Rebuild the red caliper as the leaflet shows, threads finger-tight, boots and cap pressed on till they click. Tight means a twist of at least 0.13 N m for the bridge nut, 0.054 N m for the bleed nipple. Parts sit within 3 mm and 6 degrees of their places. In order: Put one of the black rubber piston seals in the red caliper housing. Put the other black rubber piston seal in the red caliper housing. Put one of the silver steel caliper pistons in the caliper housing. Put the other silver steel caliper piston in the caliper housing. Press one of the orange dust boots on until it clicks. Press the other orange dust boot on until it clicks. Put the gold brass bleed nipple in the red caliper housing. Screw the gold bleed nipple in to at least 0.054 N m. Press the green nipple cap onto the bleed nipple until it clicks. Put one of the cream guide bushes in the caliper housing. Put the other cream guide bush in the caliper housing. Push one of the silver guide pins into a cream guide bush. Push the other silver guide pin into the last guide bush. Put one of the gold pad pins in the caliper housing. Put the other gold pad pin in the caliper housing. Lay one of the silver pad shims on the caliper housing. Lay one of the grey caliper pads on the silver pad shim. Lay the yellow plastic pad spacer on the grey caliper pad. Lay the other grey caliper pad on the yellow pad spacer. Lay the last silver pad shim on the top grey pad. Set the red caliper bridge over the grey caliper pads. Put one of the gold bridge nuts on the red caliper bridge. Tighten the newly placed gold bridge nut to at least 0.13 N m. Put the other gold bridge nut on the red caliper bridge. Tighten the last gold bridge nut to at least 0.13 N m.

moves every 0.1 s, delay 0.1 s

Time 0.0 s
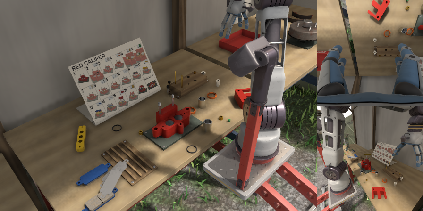C538 R582653591500600499425500434126t518426647i518574647m482574647r482426647e586580497

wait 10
B500498503
B500494512
B500488524
B500481536
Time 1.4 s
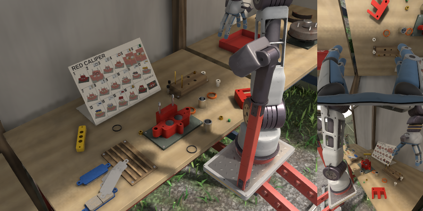C538 R579653591500600499426500433126t518426647i518574647m482574647r482426647e586580497

B499475547
B498470557
B497466565
B494463571
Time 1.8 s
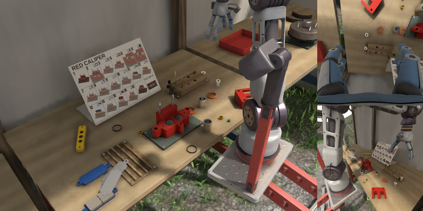C538 R562653587500600500437500422126t518426647i518574647m482574647r482426647e583580496

B492461575
B490459577
B487460578
B485462576
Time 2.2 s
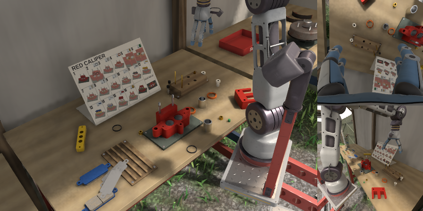C538 R542653577501600500453500411126t518426647i518574647m482574647r482426647e580580492

B484465573
B483468567
B484473560
B485478551
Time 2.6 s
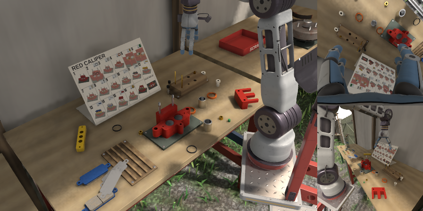C538 R525653557501600500476500403126t518426647i518574647m482574647r482426647e582580484

B488483541
B491488529
B494494517
hold
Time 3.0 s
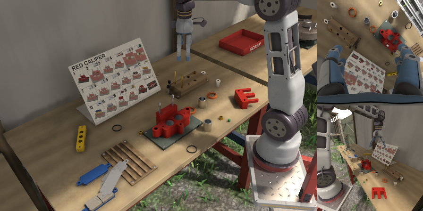C538 R519653545501600500487500401126t518426647i518574647m482574647r482426647e584580479

hold
hold
hold
R492500496t500501500
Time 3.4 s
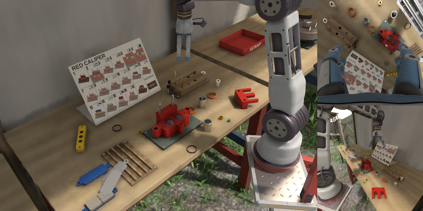C538 R519653545501600500487500401126t518426647i518574647m482574647r482426647e585580478

R482501492500501500500t500504500i500496500m500496500r500504500
R470504487500502500500t500507500i500493500m500493500r500507500
R461508483500503501500t500510500i500490500m500490500r500510500
R457520481500503501500t500510500i500490500m500490500r500510500
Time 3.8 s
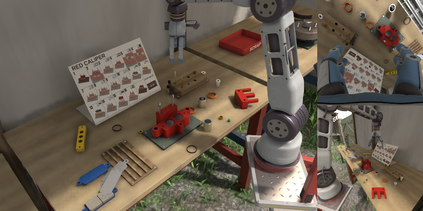C538 R509654541500600500485500401120t518432647i518568647m482568647r482432647e581581479

R457530481500503500500t500509500i500489500m500489500r500511500
R458537482500503500500t500506500i500489500m500489500r500511500
R461540483500503501500t500505500i500489500m500489500r500511500
R463543484500503501500t500505500i500489500m500489500r500511500
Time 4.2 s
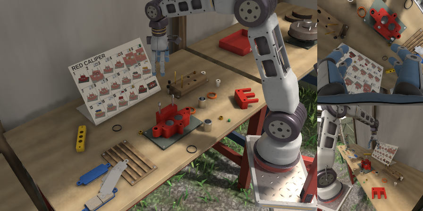C538 R491667534501600500481500402096t518443647i518555647m482555647r482445647e569585482

R463543484500503500500t500506500i500489498m500489498r500511498
R463543484500503500500t500507500i500489494m500489494r500511494
R464543484500503501500t500508500i500489489m500489489r500511489
R464543484500502501500t500509497i500490486m500490486r500510486
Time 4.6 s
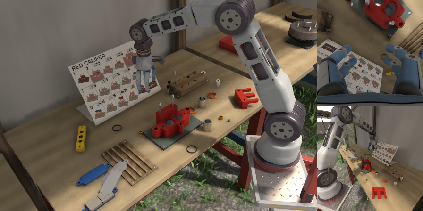C538 R474686528501600500476501403075t518450647i518541643m482541643r482459643e555592485

R463543484500502501500t500509494i500490489m500490489r500510489
R463543484500503501500t500509491i500496494m500496494r500504494
R464543484500503501500t500509488i500496498m500496498r500504498
R464543484500503500500t500510489i500496499m500496499r500504499
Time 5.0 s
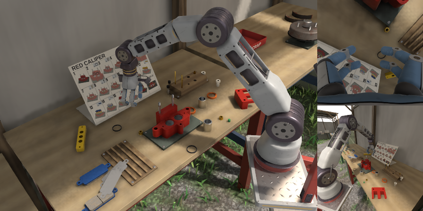C538 R458705521500600500473501404052t518462640i518531631m482531631r482469631e540603486

R464542484t500509493
R467539486499502501500t500506502i500490497m500490497r500510497
R471534488500502501500t500495504i500499500m500499500r500501500
R480526491500502501500t500497499
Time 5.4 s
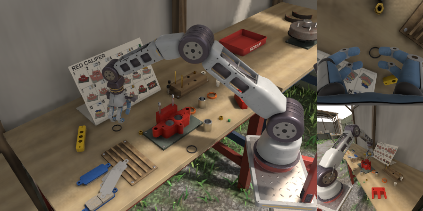C538 R443722516501600500469500405036t518472633i518524629m482524629r482476629e525617487

R488518494t500501496
R495508498
hold
Rt500502499
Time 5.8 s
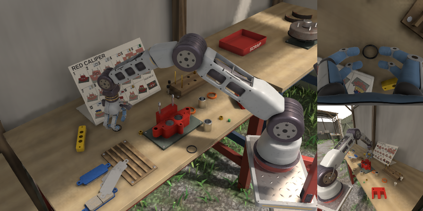C538 R439729513500600500468500405039t518471631i518526630m482526630r482474630e519625486

Rt500502500
R500501500
R499507500
R499514500
R499516500
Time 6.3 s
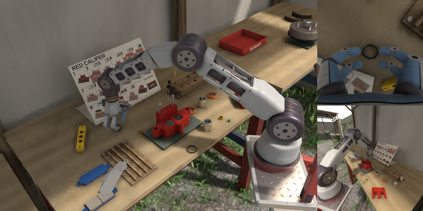C538 R439730513500600500468500405037t518473631i518526630m482526630r482474630e519625486

R500513500
R500508500
hold
hold
